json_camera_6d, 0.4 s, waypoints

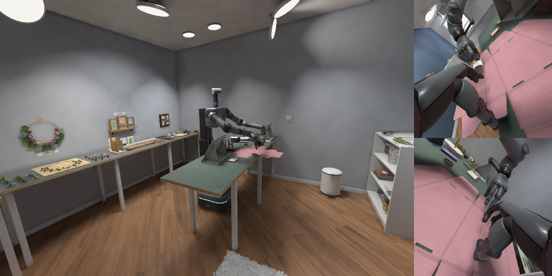R 627 126 2113, 23 93 30, 57 -38 73, 27, tips 18 17 108, 27 76 109, 6 44 75, -13 40 67. L 731 90 2273, 9 99 -5, 46 0 89, 96, tips 17 13 122, 29 -105 124, 6 -107 125, -13 -40 66. Base. Camera 649, -4 -98 -20
{"right": {"position": [0.627, 0.126, 2.113], "rotation": [-0.788, -0.001, 0.615, 0.569, -0.379, 0.729], "gripper": 0.027, "thumb": [0.018, 0.017, 0.108], "index": [0.027, 0.076, 0.109], "middle": [0.006, 0.044, 0.075], "ring": [-0.013, 0.040, 0.067]}, "left": {"position": [0.731, 0.090, 2.273], "rotation": [-0.882, 0.100, 0.460, 0.462, 0.001, 0.887], "gripper": 0.096, "thumb": [0.017, 0.013, 0.122], "index": [0.029, -0.105, 0.124], "middle": [0.006, -0.107, 0.125], "ring": [-0.013, -0.040, 0.066]}, "base": [0.000, 0.000, 0.000]}

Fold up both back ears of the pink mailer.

{"right": {"position": [0.627, 0.126, 2.113], "rotation": [-0.788, -0.001, 0.615, 0.569, -0.380, 0.729], "gripper": 0.089, "thumb": [0.017, -0.011, 0.122], "index": [0.029, 0.104, 0.124], "middle": [0.006, 0.098, 0.124], "ring": [-0.013, 0.041, 0.067]}, "left": {"position": [0.731, 0.090, 2.273], "rotation": [-0.882, 0.100, 0.460, 0.462, 0.001, 0.887], "gripper": 0.096, "thumb": [0.017, 0.013, 0.122], "index": [0.029, -0.106, 0.124], "middle": [0.006, -0.107, 0.124], "ring": [-0.013, -0.040, 0.067]}, "base": [0.000, 0.000, 0.000]}
